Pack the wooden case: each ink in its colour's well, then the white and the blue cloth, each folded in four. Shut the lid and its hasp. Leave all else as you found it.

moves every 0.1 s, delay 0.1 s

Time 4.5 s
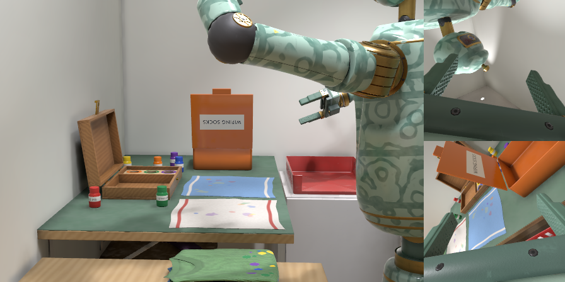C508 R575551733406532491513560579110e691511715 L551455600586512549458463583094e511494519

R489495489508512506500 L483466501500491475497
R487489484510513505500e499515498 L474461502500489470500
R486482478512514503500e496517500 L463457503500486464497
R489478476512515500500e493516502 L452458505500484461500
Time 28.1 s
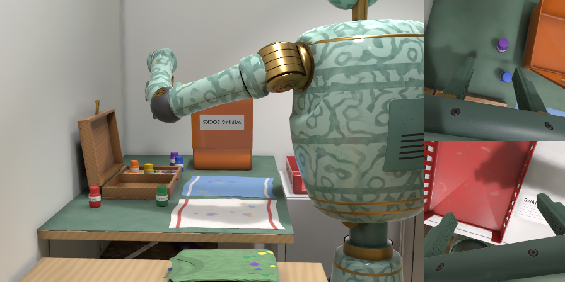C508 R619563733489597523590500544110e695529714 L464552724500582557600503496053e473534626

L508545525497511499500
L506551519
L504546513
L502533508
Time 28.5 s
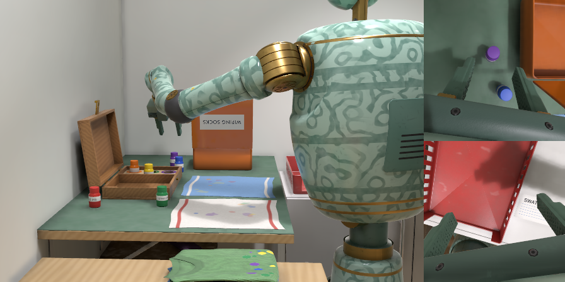C508 R619563733489597523590500544110e695529714 L468569737513585551597499476053e481536640

L501518504
hold
L500501499
hold
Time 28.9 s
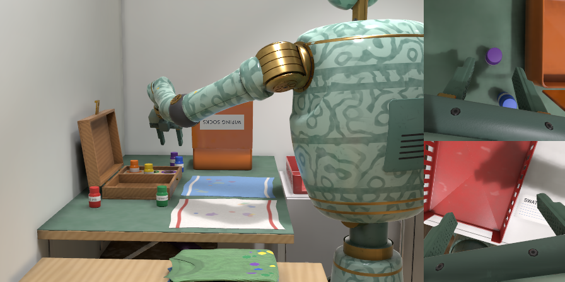C508 R619563733488597523590500544110e695529714 L468576739512585552597500477053e484539642

L500501500500500500497
L501505503
L502511507500500500495
L503516511
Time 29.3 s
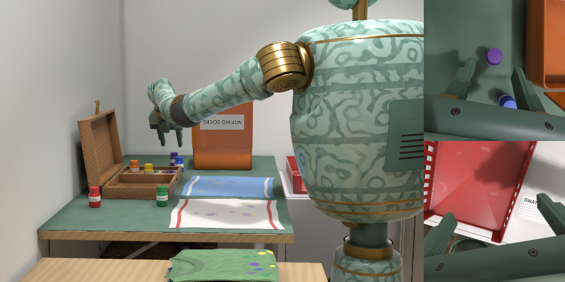C508 R619563733489597523590500544110e695529714 L468577739513585552597500477050e484539642

L504519513500500501497
L504517511
L503513508
L501506504
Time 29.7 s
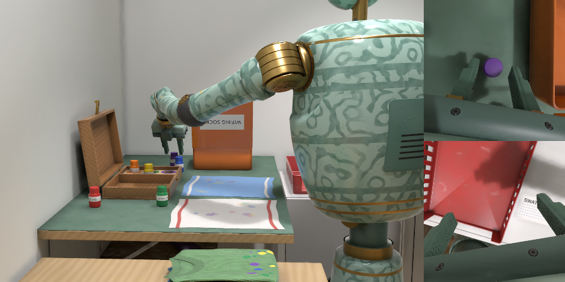C508 R619563733489597523590500544110e695529714 L470584744512585552597500477041e489540648

L500502501500500500500
L500499500
L500499500500500500493
hold
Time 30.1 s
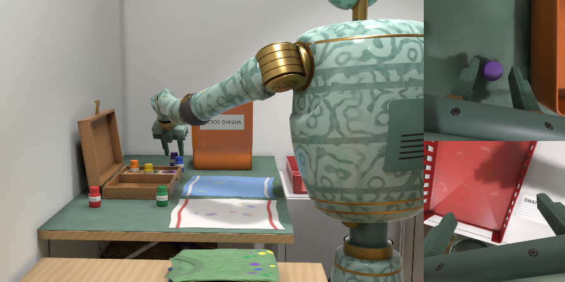C508 R619563733488597523590500544110e695529714 L470586745512585552597500477041e491539650

L500500500
hold
hold
L500500499500500500466
hold
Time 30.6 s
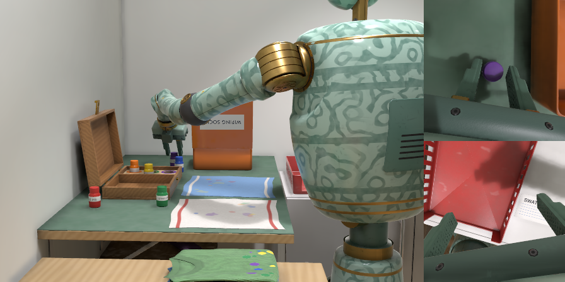C508 R619563733488597523590500544110e695529714 L470586746512585552597500477024e491539650

L500500500
hold
hold
hold
L498492490
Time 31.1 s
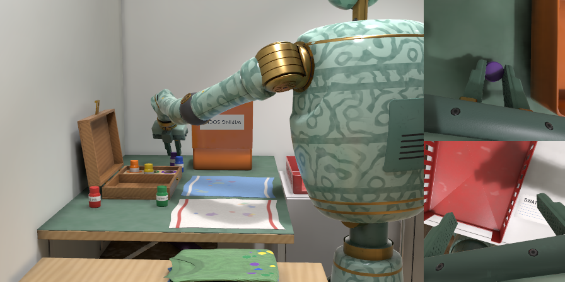C508 R619563733488597523590500544110e695529714 L470586746512585552597500477023e491539650

L496483479
L493473467
L491466460
L490462457500500499500
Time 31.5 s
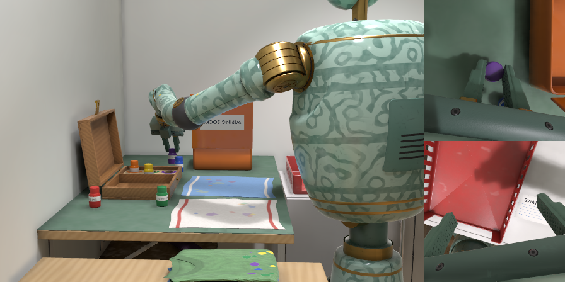C508 R619563733488597523590500544110e695529714 L469582740512585552597501477023e484542641

L490463456
L493469453500496499500
L496477451500492499500
L502490454500486499500
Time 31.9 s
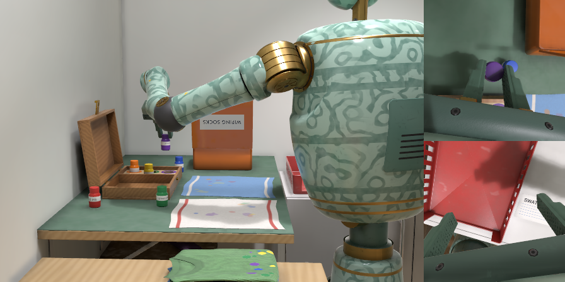C508 R619563733488597523590500544110e695529714 L464566719510585552598501479023e474540623

L507504460500483499500
L509518466500482500500
L508526472500484500500
L506529482500490500500
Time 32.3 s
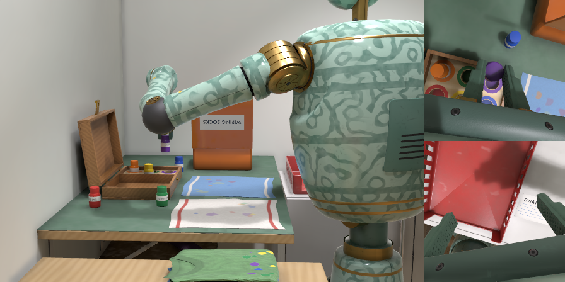C508 R619563733488597523590500544110e695529714 L466567702498585553600501502023e470539603

L503526491500496500500
L502515497
L501505499
hold
